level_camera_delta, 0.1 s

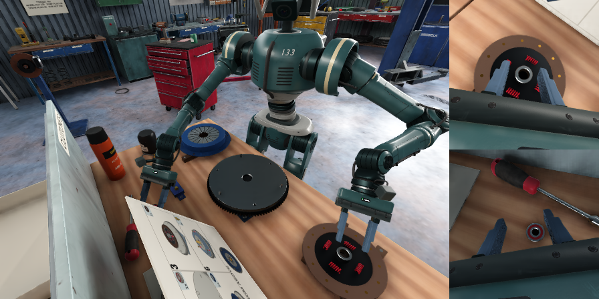R -271 542 431, -27 71 -65, -92 1 40, 61. L 289 503 265, -33 70 -63, -87 2 49, 46. Base. Camera 593, -3 60 80, 100 5 0

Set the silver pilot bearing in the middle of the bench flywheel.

R500500500 L500500500 B500500500
